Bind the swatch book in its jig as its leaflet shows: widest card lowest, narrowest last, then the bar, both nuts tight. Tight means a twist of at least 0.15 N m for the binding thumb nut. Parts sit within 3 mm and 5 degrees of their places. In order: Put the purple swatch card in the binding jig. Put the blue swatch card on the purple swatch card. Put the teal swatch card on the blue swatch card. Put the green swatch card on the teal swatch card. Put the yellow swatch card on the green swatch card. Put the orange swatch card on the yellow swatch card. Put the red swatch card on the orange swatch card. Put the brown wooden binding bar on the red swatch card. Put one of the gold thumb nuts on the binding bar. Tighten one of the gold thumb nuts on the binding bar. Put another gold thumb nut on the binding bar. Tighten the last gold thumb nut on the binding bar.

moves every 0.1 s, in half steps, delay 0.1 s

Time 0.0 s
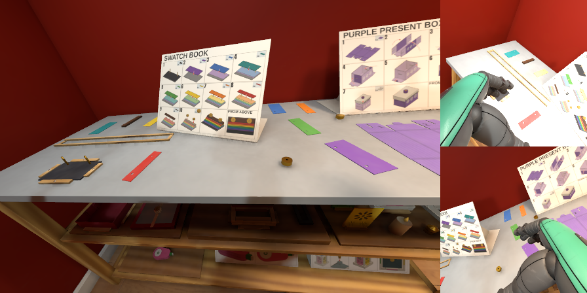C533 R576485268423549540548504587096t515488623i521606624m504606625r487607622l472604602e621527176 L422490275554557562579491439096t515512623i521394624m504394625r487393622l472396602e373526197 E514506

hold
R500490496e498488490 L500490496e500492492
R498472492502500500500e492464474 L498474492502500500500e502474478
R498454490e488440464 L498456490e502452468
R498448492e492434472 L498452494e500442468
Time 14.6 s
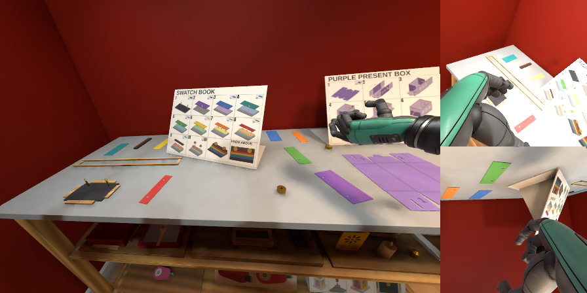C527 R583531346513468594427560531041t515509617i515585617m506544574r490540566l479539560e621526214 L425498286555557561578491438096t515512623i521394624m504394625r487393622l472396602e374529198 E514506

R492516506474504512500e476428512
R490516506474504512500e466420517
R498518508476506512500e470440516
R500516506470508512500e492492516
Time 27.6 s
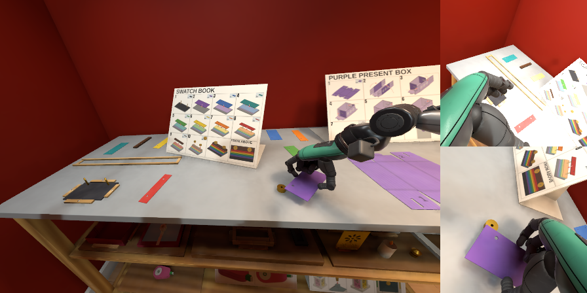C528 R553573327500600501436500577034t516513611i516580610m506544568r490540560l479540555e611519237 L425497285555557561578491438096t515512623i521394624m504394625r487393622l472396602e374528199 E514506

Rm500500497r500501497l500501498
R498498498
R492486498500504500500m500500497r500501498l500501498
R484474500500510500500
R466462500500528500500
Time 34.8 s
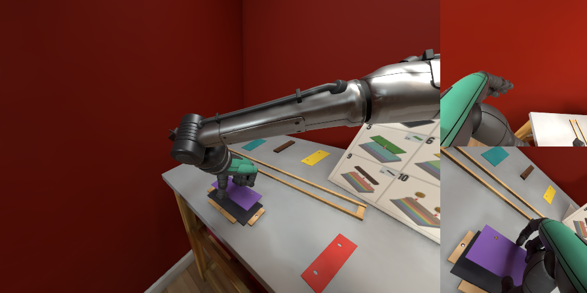C528 R502571321500600501574499568034t515514610i516580612m506545563r490543556l478542551e557503263 L425497285555557561578491438096t515512623i521394624m504394625r487393622l472396602e374528199 E514506

R500500498
R502500496
R502500498
R500502502
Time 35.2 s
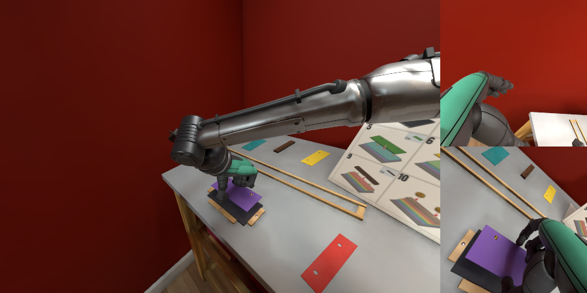C528 R502571321500600501574499568034t515514611i516580612m506545563r490543556l478542551e557502263 L425497285555557561578491438096t515512623i521394624m504394625r487393622l472396602e374529199 E514506

hold
R500500500
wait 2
R502500498
R502502498
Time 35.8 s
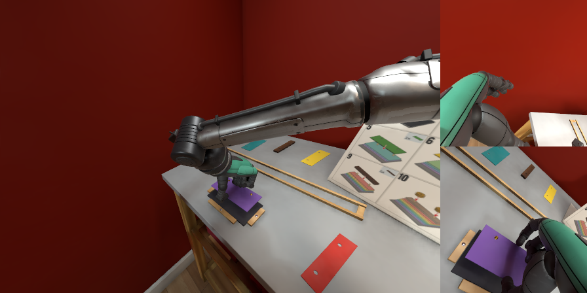C528 R502571321500600501574499568034t515514611i516580612m506545563r490543556l478542551e557503263 L425497285555557561578491438096t515512623i521394624m504394625r487393622l472396602e374529199 E514506

R502504500
R502504502
hold
R498500502
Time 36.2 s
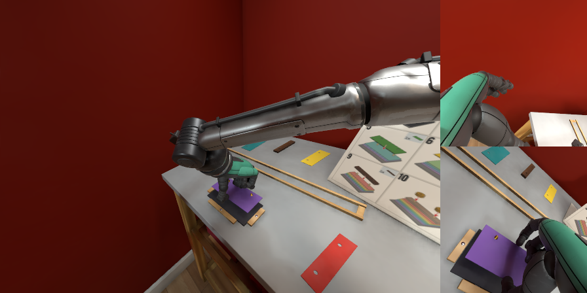C528 R503572321500600501574499568034t515514611i516580612m506545563r490543556l478542551e557503263 L425497285555557561578491438096t515512623i521394624m504394625r487393622l472396602e374529199 E514506

R496502500
R496502498
R498504496
R500506496
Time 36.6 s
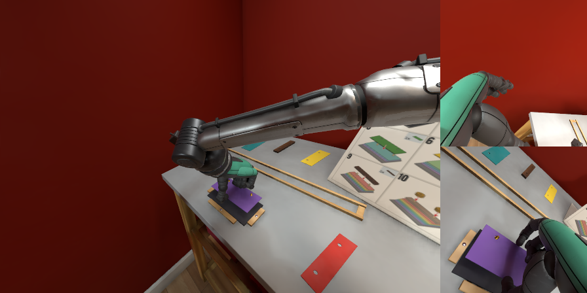C528 R502572322500600501574499568034t515514611i516580612m506545563r490543556l478542551e556503263 L425497285555557561578491438096t515512623i521394624m504394625r487393622l472396602e374529199 E514506

R502510498
R504508500
R502512500
R500516500
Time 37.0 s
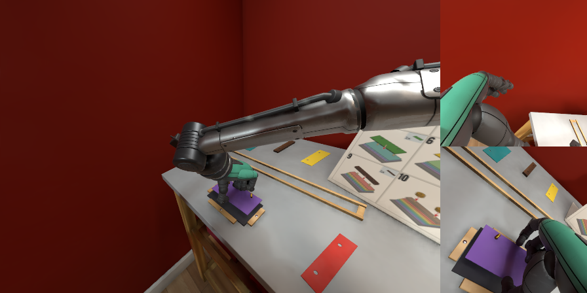C528 R503574321500600501573499568034t515514611i516580611m506545563r490543556l478542551e557504264 L425497285555557561578491438096t515512623i521394624m504394625r487393622l472396602e374528199 E514506

R498518500
R500512500t500505499i500494498
R500504500t500502500i500498500
R500494500t500500501i500501501
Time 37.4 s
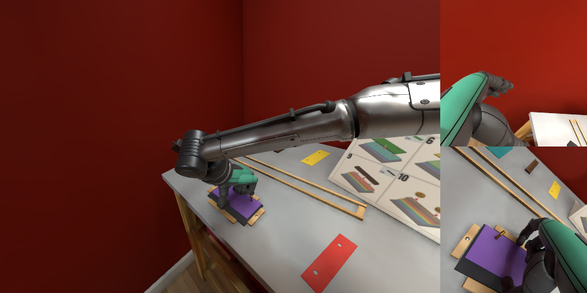C528 R502577321500600501574499568034t515514611i516580611m506545563r490543556l478542551e556505264 L425497285555557561578491438096t515512623i521394624m504394625r487393622l472396602e374528199 E514506

R500488500t500499502i500502503
R500482500t499497504i500503504
R500472500t500496505i500504506m500499504r500499502l500499501
R504458498t500499502i500499499m500498507r500500504l501498505
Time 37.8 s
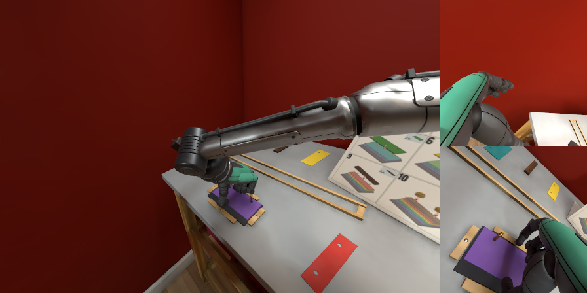C528 R502576321500600501574499568036t515512613i516582614m506545563r490543556l478542551e557505264 L425497285555557561578491438096t515512623i521394624m504394625r487393622l472396602e374529199 E514506

R522434494500494500500t501501497m500498508r500499504l500498504
R546416487500486500500m500500506r500498506l501499506
R572410479500472500500m500501504
R590416473498460500500m500501503r499500503l501499504
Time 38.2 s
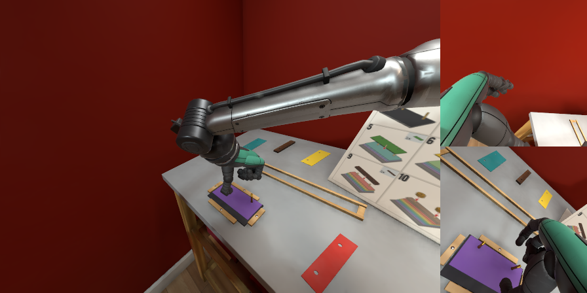C528 R507563320500600501570499571035t516512613i516581613m506543571r490542561l478540555e564500260 L425497285555557561578490438096t515512623i521394624m504394625r487393622l472396602e374529199 E514506

R600426471498454500500t499500500m500500502r500500502l500500502e629486424
R602434471498450500500r500500502e625500416
R604440469498448500500l500500501e621520410
R606444468500446500500e611536408
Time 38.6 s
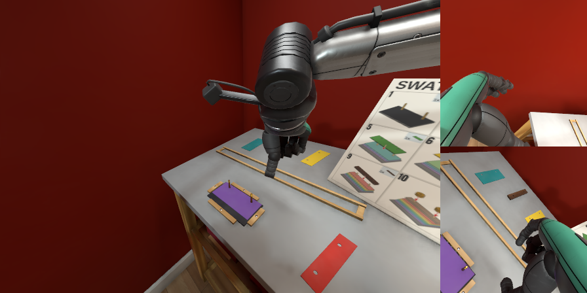C528 R527547315499600501544499590035t515512612i516581613m506544574r490541565l479539559e589496245 L425497285555557561578490438096t515512623i521394624m504394625r487393622l472396602e374529199 E514506

R610452468500446500500e603564415
R614456468498446500500e587572419
R618470466498448500500e569570419
R618472466500452500500e553558417
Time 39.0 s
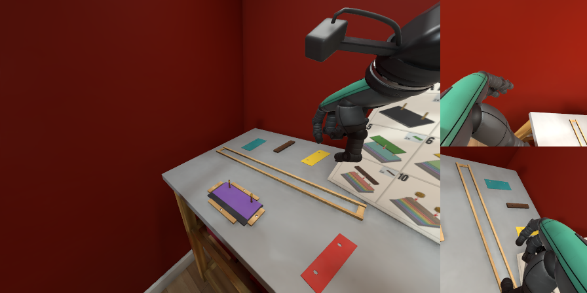C528 R550536308499600501506499600035t515512612i516581613m506544574r490541566l479539560e611508227 L425497285555557561578490438096t515512623i521394624m504394625r487393622l472396602e374529199 E514506

R608484468500458498500e537550431
R594494473498466498500e523538450
R566502481498480498500e514526468
R540504489e508514476
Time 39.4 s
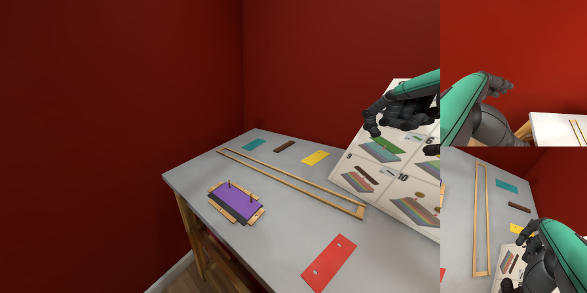C527 R573532302499600501476499597035t515512612i516581613m506544574r490541566l479539560e620519213 L425497285555557561578491438096t515512623i521394624m504394625r487393622l472396602e374529199 E514506

R518502496
R506500500500500500500
R500498500
hold
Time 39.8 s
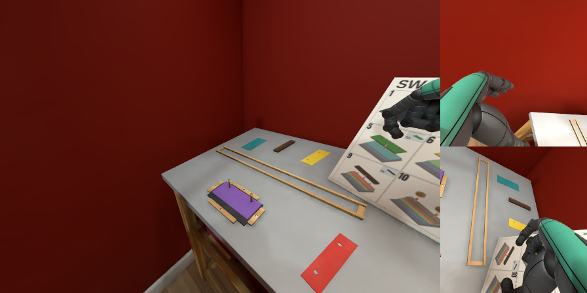C528 R578533301500600500472500596035t515512612i516581613m506544574r490541566l479539560e621520209 L424497285555557561578491438096t515512623i521394624m504394625r487393622l472396602e374528199 E514506

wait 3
R498498500
hold
hold
R500500500
hold
B499498501
B495493502
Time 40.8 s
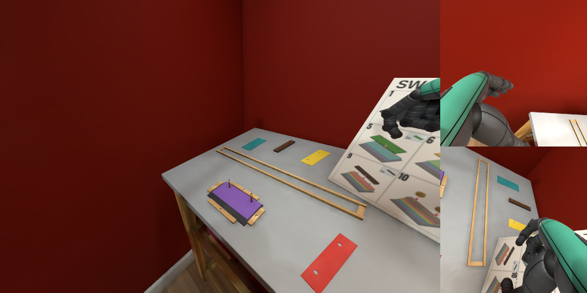C528 R578533301500600500473500596035t515512612i516581613m506544574r490541566l479539560e621520210 L425497285555557561578491438096t515512623i521394624m504394625r487393622l472396602e374528199 E514506

B490486503
B485479505
B480472507
B476466508
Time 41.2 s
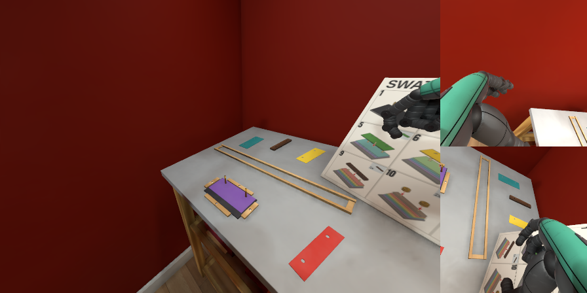C528 R578533301500600500473500596035t515512612i516581613m506544574r490541566l479539560e620520210 L424497285555557561578490438096t515512623i521394624m504394625r487393622l472396602e373528200 E513506

B472462508
B470458509
B468455510
B467454511
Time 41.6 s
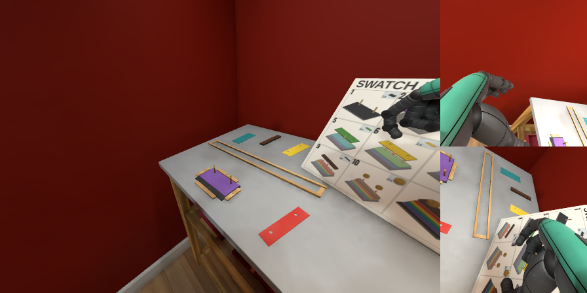C528 R578533301500600500473500596035t515512612i516581613m506544574r490541566l479539560e619520211 L425497285555557561578490438096t515512623i521394624m504394625r487393622l472396602e373528201 E513506

R502500500 B467454511
B468455510
B470458509
B473463509
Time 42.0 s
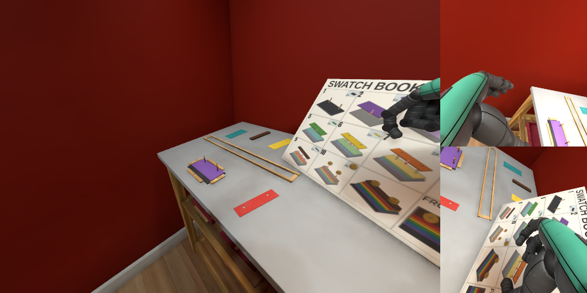C528 R578533301500600500473499596035t515512612i516581613m506544574r490541566l479539560e619520211 L425497285555557561578491438096t515512623i521394624m504394625r487393622l472396602e372528201 E514506

B477468508
B481474506
B486480504
B491487503
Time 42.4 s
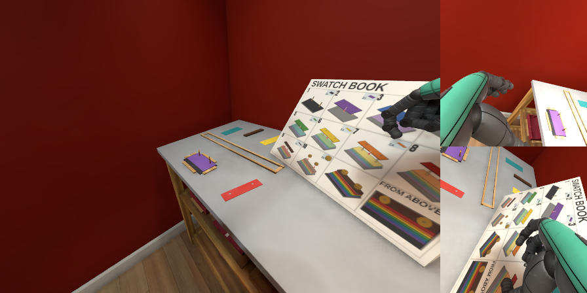C528 R578533301500600501473499596035t515512612i516581613m506544574r490541566l479539560e620520211 L425497285555557561578491438096t515512623i521394624m504394625r487393622l472396602e373529200 E514506

hold
hold
hold
hold
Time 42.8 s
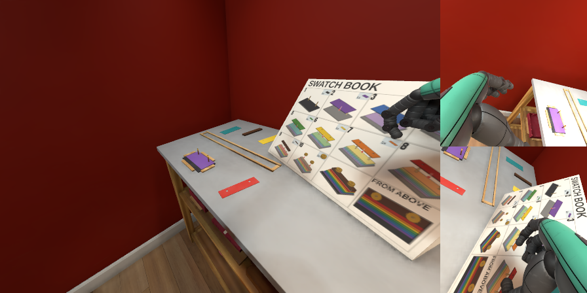C528 R578533301500600500473500596035t515512612i516581613m506544574r490541566l479539560e621520209 L425497285555557561578490438096t515512623i521394624m504394625r487393622l472396602e374528199 E514506

hold
R504486496
R506472496
R514446496
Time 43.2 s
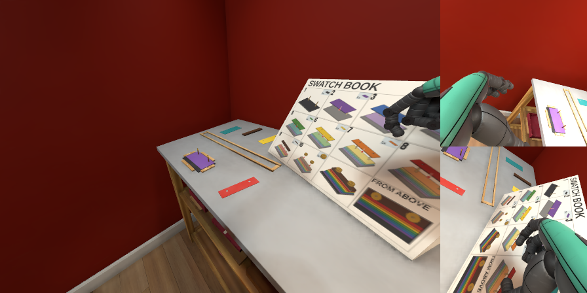C528 R579531300500600501473499596035t515512612i516581613m506544574r490541566l479539560e621520210 L425497285555557561578491438096t515512623i521394624m504394625r487393622l472396602e374528199 E514506

R526424496
R546408499500496500500
R562404505500494500500
R578408511500492500500e478458528
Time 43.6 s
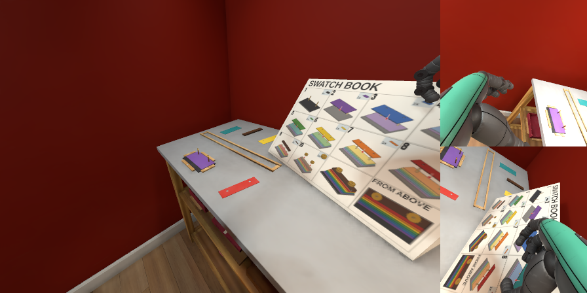C528 R586515300499600501471499596035t515512612i516581613m506544574r490541566l479539560e619516213 L425497285555557561578491438096t515512623i521394624m504394625r487393622l472396602e374528199 E514506

R588420517500492498500
R600440519500490498500
R608468518500488498500
R608512510500490498500
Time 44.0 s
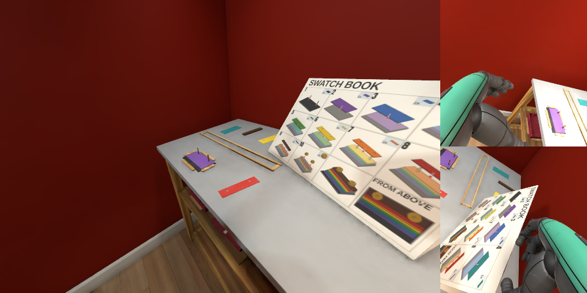C528 R605499304499600500464499593035t515512612i516581613m506544574r490541566l479539560e614508219 L424496285555557561578491438096t515512623i521394624m504394625r487393622l472396602e374528199 E514506

R598554503500490498500
R584586493500490498500e524536478
R570600487500490500500
R558606483500490500500
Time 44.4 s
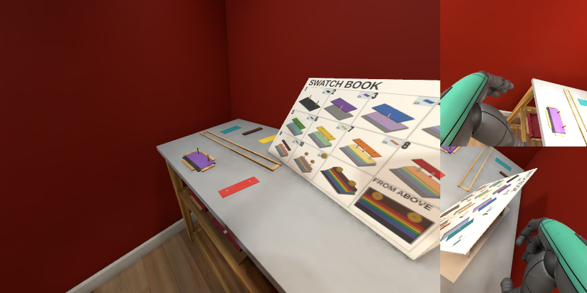C528 R624511304500600500457500590035t515512612i516581613m506544574r490541566l479539560e615511221 L424496285555557561578491438096t515512623i521394624m504394625r487393622l472396602e374528199 E514506

R552608483500488500500
R550610483500488498500
R548612483500486500500
R544612485500486500500
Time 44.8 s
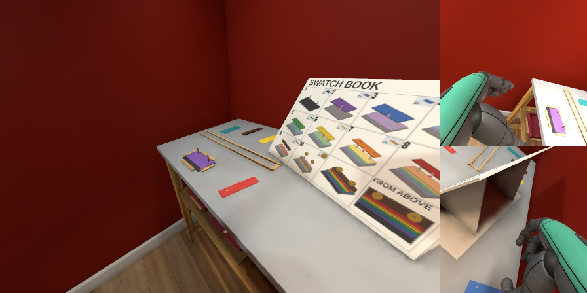C528 R636534301500600500449500586035t515512612i516581613m506544574r490541566l479539560e620522214 L424496285555557561578491438096t515512623i521394624m504394625r487393622l472396602e374528199 E514506

R544610489500488500500e508530484
R542604491500490500500e504522492
R540594493500490500500
R532578498500492500500
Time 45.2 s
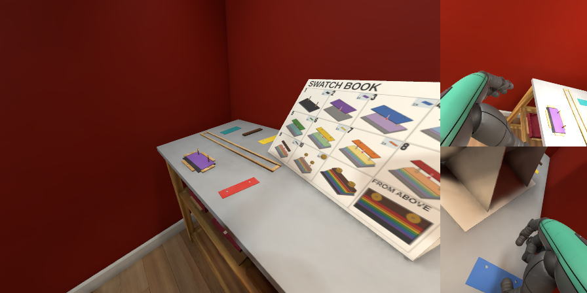C528 R645558299500600500442500581035t515512612i516581613m506544574r490541566l479539560e622529212 L425497285555557561578491438096t515512623i521394624m504394625r487393622l472396602e374529199 E514506

R526560502
R518538504500498498500
R510524502
R504510502
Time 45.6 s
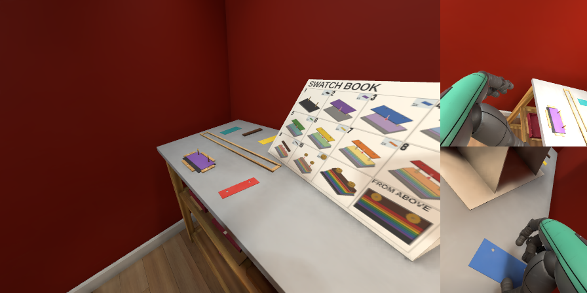C528 R650569300500600500439500579035t515512612i516581613m506544574r490541566l479539560e622532214 L425497285555557561578491438096t515512623i521394624m504394625r487393622l472396602e374529199 E514506

hold
R500498500
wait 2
R498506500
R496514500502500500500
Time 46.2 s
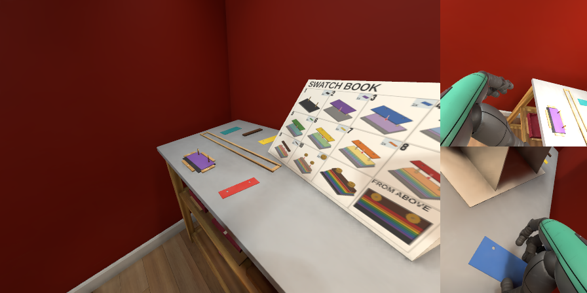C528 R650570300500600500439500579035t515512612i516581613m506544574r490541566l479539560e622533215 L425497285555557561578491438096t515512623i521394624m504394625r487393622l472396602e374529199 E514506

R496522500
R498524498
R498524500
R500522500
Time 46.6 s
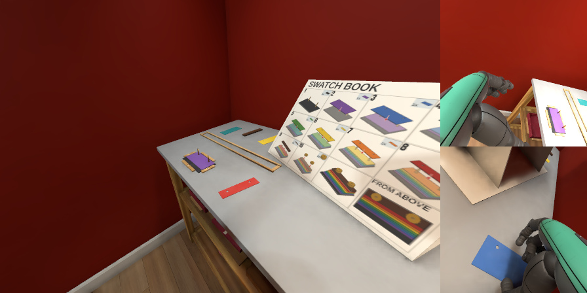C528 R650574300500600500439500579035t515512612i516581613m506544574r490541566l479539560e622534213 L425497285555557561578491438096t515512623i521394624m504394625r487393622l472396602e374529199 E514506

R500520500
R500516500t501503496i500498496
R500514500t501505495i500496494
R500514498i500496495
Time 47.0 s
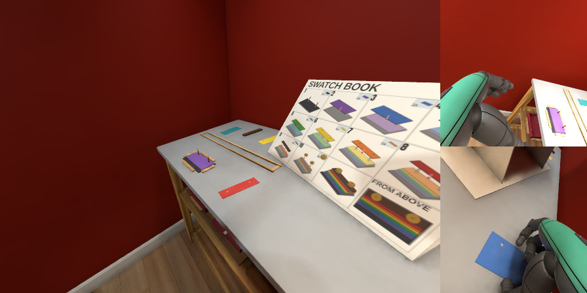C527 R649579300500600501439499580034t515513611i516581612m506544574r490541566l479539560e623536213 L425497285555557561578491438096t515512623i521394624m504394625r487393622l472396602e374529199 E514506

R500510498t501504498i501495498
R500506500t500501500i500498500
R500502500t501503500i501495500m500500498r500500499l500500498
R500496500t501506500i501492500m500500497r500500497l501500497
R500486500i501492499m500500497
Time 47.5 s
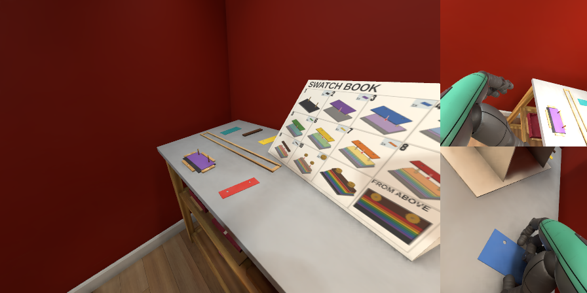C527 R650580300500600501439499580031t515516607i516579608m506544574r490541565l479539559e623536213 L425497285555557561578491438096t515512623i521394624m504394625r487393622l472396602e374529199 E514506

R500476500t500507499m500500497r500500497l501501497
R498470500m500500497r500500497
R498472500m500500497l500500498
R500482500m500500497r500500497l500500498
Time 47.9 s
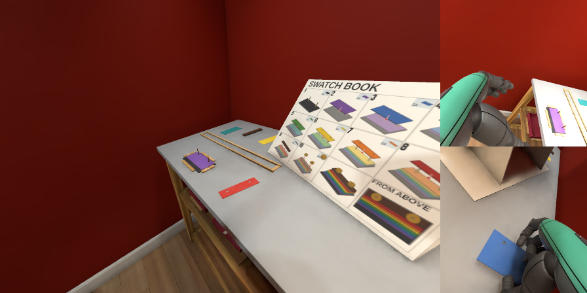C528 R650576300500600501439500580031t516515608i516578609m506544570r490541562l479540556e623535213 L425497285555557561578491438096t515512623i521394624m504394625r487393622l472396602e374529199 E514506

hold
Rm500500497r500501497l500501498
hold
R498496498m500500497l500501498
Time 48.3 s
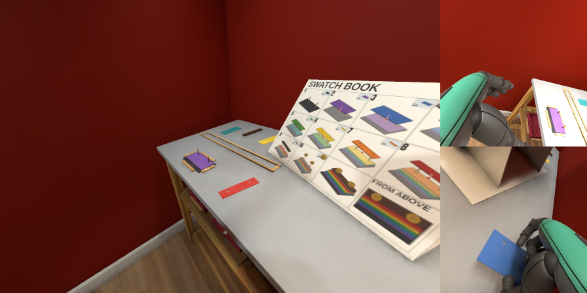C528 R650574300500600501439500579031t516515608i516578609m506544566r490541559l479540553e622534213 L425497285555557561578491438096t515512623i521394624m504394625r487393622l472396602e374529199 E514506

R496484492m500501498r499501498
R492464484
R486430478e504480478
R482400478500502502500e500472482
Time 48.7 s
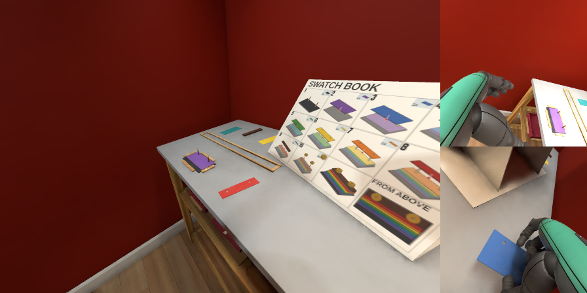C528 R649570299500600501439500579031t516515608i516578609m506544563r490542556l478541551e623534211 L425497285555557561578491438096t515512623i521394624m504394625r487393622l472396602e374529199 E514506

R478382486500506502500
R478376498500510500500
R476376508498512500500
R474376518498516500500
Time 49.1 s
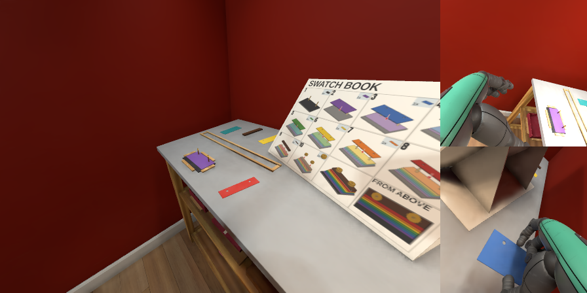C528 R645547295500600501443499582031t516515608i516578609m506545563r490542556l478541551e622528210 L425497285555557561578491438096t515512623i521394624m504394625r487393622l472396602e374528199 E514506

R470376524500522500500e481444540
R464378527500526500500e474438534
R458382529500532500500
R450386533500536500500
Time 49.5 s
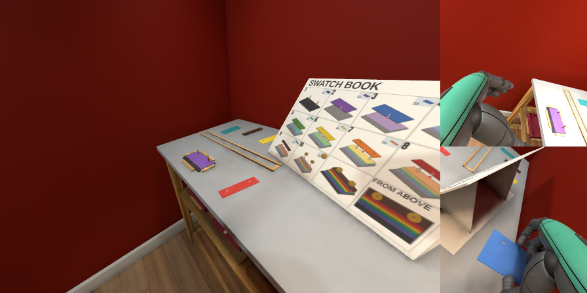C528 R638521300500600501456499590031t516515608i516578609m506545563r490542556l478541551e618516217 L424497285555557561578491438096t515512623i521394624m504394625r487393622l472396602e374528199 E514506

R440392533500540498500
R430398529500544498500
R414412525500544498500
R400428519500540500500e470456502
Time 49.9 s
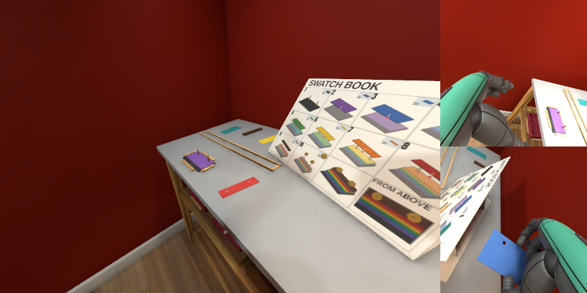C528 R626498306500600500483500599031t516515608i516578609m506545563r490542556l478541551e611504224 L425497285555557561578491438096t515512623i521394624m504394625r487393622l472396602e374528199 E514506

R386456510500534500500e484472494
R378484500502528500500e500494494
R380518492500520500500
R386542484500516502500
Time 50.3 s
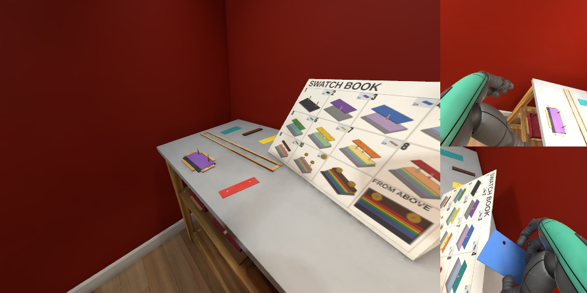C528 R603488308501600501509499600031t516515608i516578609m506545563r490542556l478541551e607499224 L425497285555557561578490438096t515512623i521394624m504394625r487393622l472396602e374528199 E514506

R394562480500518502500
R402576475500520502500
R412588475498524502500e514526500
R420598477498530502500
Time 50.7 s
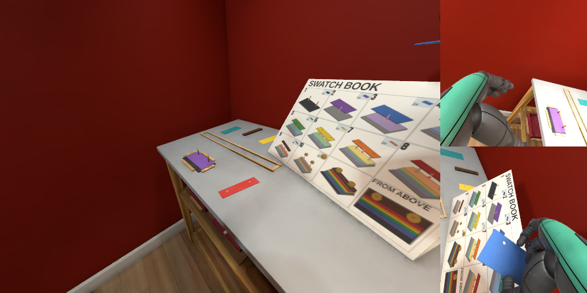C528 R580500304501600501522498597031t516515608i516578609m506545563r490542556l478541551e611503222 L425497285555557561578491438096t515512623i521394624m504394625r487393622l472396602e374528199 E514506

R428604481498536502500
R434606481498540502500
R440610481498544502500e488498526
R442610485500546500500e480488532
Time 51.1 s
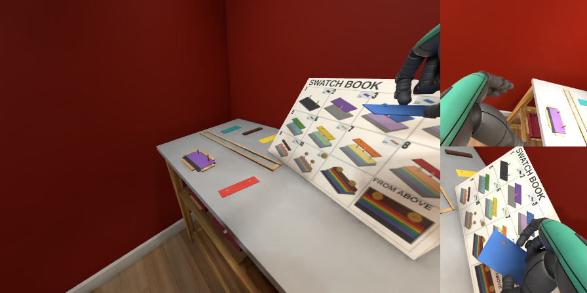C528 R564521299501600501546499589031t516515608i516578609m506545563r490542556l478541551e612506224 L424496285555557561578491438096t515512623i521394624m504394625r487393622l472396602e374528199 E514506

R444610487500548500500e469484546
R444608487498550500500e463490561
R444596485498544502500e457494565
R446578485500534500500e457496559
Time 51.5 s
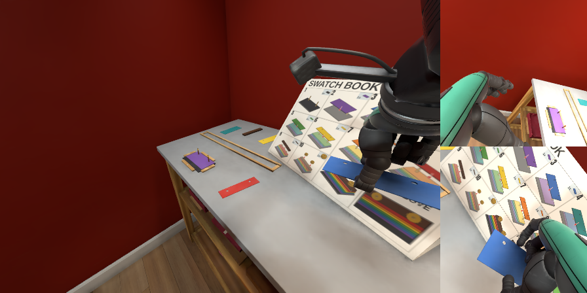C528 R553545296501600500573499568031t516515608i516578609m506545563r490542556l478541551e606504233 L425497285555557561578491438096t515512623i521394624m504394625r487393622l472396602e374528199 E514506

R458550487500520500500e463486537
R472528492e474480514
R488510496e488486502
Re496496500
